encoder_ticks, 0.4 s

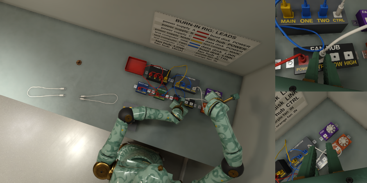R joints 147 21 -101 65 -133 123 -155, 648 -211 357, 49 -29 -82, -51 -86 0, 20. L joints 122 -1 -110 83 85 -67 98, 633 -99 64, 63 -20 -75, -31 -95 0, 11. Torso joints 192. Base. Camera 382 144 1272, 18 5 -98, 31 -95 1
3717,2284,897,2784,536,3444,288,20,3432,2035,792,2990,3011,1283,3158,11,192,0,0,2048

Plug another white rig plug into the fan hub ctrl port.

3721,2284,897,2785,536,3447,287,20,3439,2037,803,2982,3048,1272,3133,0,191,0,0,2048
